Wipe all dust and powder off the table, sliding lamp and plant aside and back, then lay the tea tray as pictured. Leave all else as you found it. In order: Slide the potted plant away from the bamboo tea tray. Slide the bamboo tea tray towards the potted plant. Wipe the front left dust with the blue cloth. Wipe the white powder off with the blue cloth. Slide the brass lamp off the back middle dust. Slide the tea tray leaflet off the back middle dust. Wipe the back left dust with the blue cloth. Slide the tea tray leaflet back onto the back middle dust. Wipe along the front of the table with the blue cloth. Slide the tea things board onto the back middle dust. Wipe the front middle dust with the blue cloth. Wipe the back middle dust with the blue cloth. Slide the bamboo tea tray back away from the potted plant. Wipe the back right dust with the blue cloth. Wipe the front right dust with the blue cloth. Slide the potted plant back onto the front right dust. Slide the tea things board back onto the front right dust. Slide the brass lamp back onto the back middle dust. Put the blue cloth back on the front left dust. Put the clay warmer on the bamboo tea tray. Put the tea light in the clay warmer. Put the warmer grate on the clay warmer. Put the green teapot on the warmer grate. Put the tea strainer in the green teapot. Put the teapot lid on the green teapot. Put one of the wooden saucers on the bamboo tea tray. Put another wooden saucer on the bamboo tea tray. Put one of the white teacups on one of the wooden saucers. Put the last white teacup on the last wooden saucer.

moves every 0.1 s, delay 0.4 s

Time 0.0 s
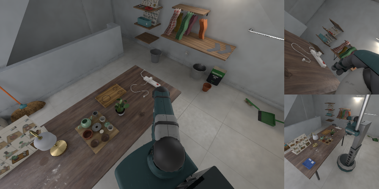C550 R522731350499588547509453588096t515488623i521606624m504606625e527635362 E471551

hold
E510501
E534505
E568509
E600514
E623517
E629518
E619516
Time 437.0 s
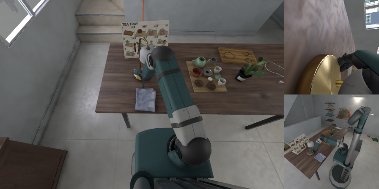C560 R504707424536579549419500559096t515476617i522615618m504615620e523587343 E500560

R545502519500508499500t499520506i498477506
R545502518500507499500
R545502518499507500500t499522506i498475506m502486502
R545502518500507500500
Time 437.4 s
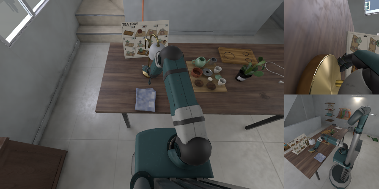C560 R522707432541579545427499568096t515476617i522615618m504615620e532589345 E500560

R545502517500507500500
R543502515500507500500
R538502514500506500500
R530502511500504499500t498520506m502486503
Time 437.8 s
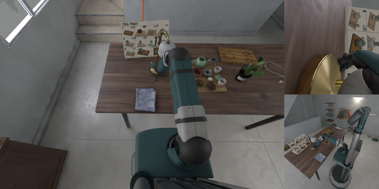C560 R540707440546580540434500575096t515477617i522615618m504614620e541593347 E500560

R521502508500503499500
R512502504
hold
hold
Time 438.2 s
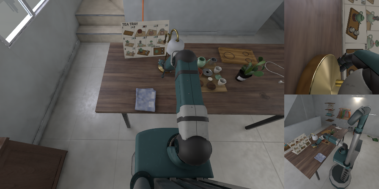C560 R556707445549579536442500581096t515477617i522615618m504615620e548597348 E500560

R501502501499500500500t503515506i498479506m502488503
Rt499506502i499492503m501496501
R502502500t499500499i500501499m500501499
Rt503497498i500504498m500503498
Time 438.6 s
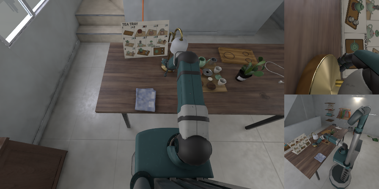C560 R560707447550579535443500582096t515477617i522615618m504615620e549598348 E500560

R500502501t499495497i500505497m500504497
Rt497488490i499512490m500510491
R499500500t496489488i499512490m500513489
Rt500494492i499507493m500510492
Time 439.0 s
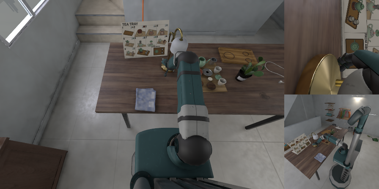C560 R561707447550579534443500582096t516476616i522617617m504617619e549598348 E500560

Rt501499498i500502498m500504497
hold
R499499500
R497490498
